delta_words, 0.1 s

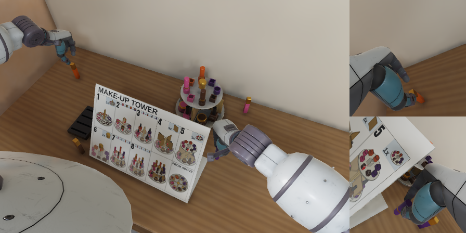R 141 802 461, -1 100 4, -14 -4 99, 4, tips 21 39 153, 24 73 155, 9 54 83. L -473 778 910, 2 100 5, -20 5 -98, 19, tips 22 -31 153, 23 -85 155, 9 -55 93. Base. Camera 923, -1 80 60, 100 1 0

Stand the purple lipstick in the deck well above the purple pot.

R right 3 up 27 away 47 ccw 6 close 4t503516495i503483494m500500497 L left 13 down 18 away 15 ccw 5 close 1t500500500i500500500m500500500 B500500500
